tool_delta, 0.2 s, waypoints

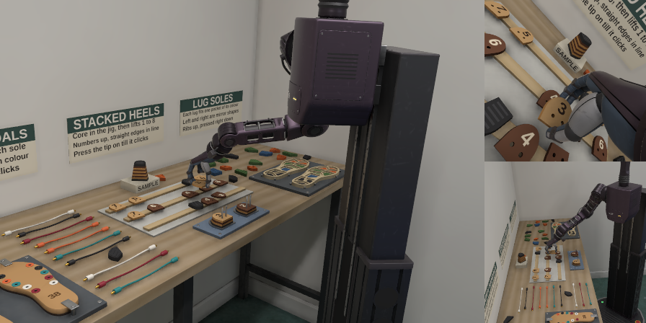R -114 536 1451, -1 100 0, -85 -1 52, 46, tips 13 7 105, 20 66 105, 5 65 105, -8 34 50, -18 33 45. Base. Camera 601, 2 30 95, 100 -5 0

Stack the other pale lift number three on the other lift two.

R500448492501500503485t500513499i499494499m500493498r500501498l500500499 B500500500
